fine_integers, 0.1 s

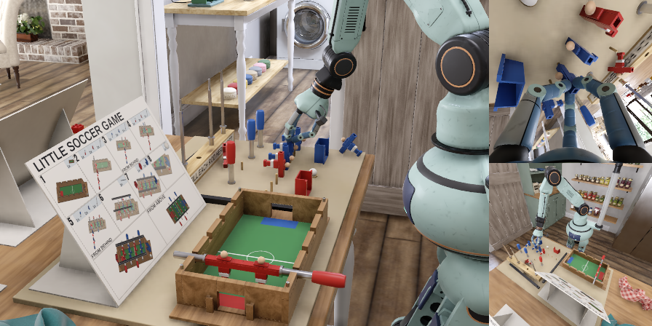R 411 -275 90, 47 -3 -88, 88 -4 47, 7, tips 0 -7 145, 12 6 147, -13 6 146. Base. Camera 125 1243 661, 25 -89 -39, -96 -26 -2
41068,-27529,8980,19892,18906,4746,747,0,-728,14537,1195,577,14660,-1330,615,14641,0,0,0

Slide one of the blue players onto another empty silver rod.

41426,-27591,11780,19707,18879,4400,0,0,-135,14233,40,43,14075,-140,119,14032,-5,8,0
